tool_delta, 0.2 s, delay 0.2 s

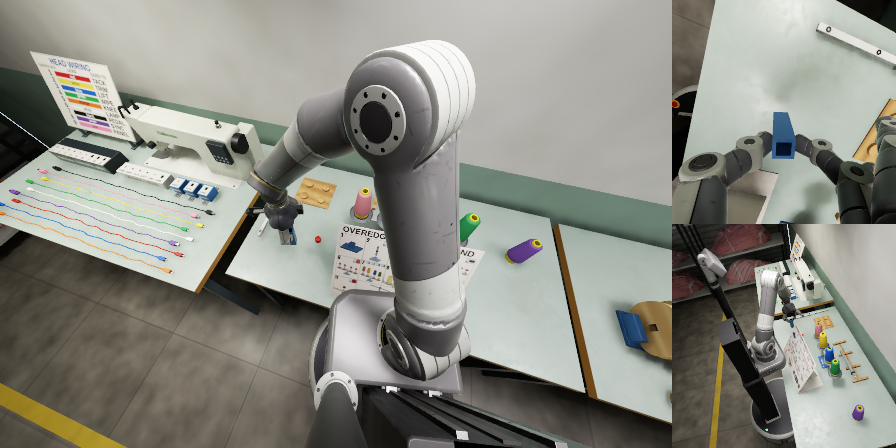R -163 690 386, 0 100 5, -2 -5 100, 18, tips 0 -23 175, 30 108 170, 0 19 177, -30 106 171. Base. Camera 1568, 0 86 51, 100 0 0

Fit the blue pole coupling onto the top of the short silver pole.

R414526435500499508485t500521492i500494503m500470486r500494504 B500500500
